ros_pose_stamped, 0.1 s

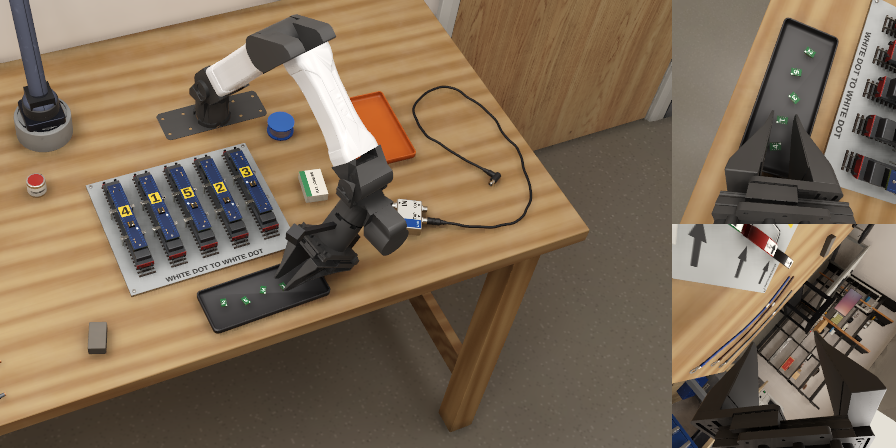R 297 -360 127, 74 47 -49, -6 76 64, 75. L 473 270 29, 11 -57 -81, -98 -18 0, 26. Camera 1419 -242 1541, -53 33 -78, 42 90 10
right_pose: {position: {x: 0.2967, y: -0.3605, z: 0.1269}, orientation: {x: 0.111, y: 0.855, z: 0.325, w: 0.388}}
right_gripper: {position: 0.0750}
left_pose: {position: {x: 0.4726, y: 0.2700, z: 0.0285}, orientation: {x: 0.729, y: -0.612, z: 0.236, w: 0.195}}
left_gripper: {position: 0.0260}

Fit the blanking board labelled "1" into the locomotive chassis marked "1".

left_pose: {position: {x: 0.4732, y: 0.2703, z: 0.0271}, orientation: {x: 0.730, y: -0.611, z: 0.237, w: 0.193}}
